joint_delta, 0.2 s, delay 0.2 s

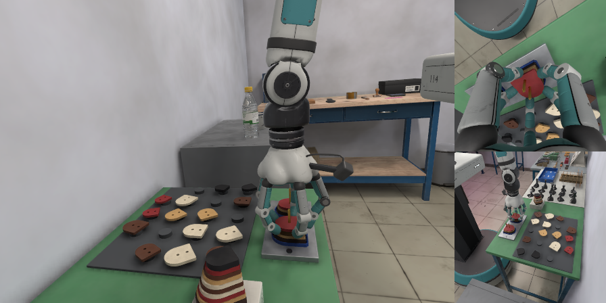R joints -6 37 132 0 11 2, 421 37 38, 0 0 -100, 100 8 0, 49, tips 0 -33 146, 31 -10 146, 18 25 146, -20 26 146, -31 -10 146. Torso joints 651. Base. Camera 417 496 303, 23 -94 -26, -97 -21 -9

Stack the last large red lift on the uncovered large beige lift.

R500510498500492500504t500498500i502499500m502502500r499502500l498499500 B500500500
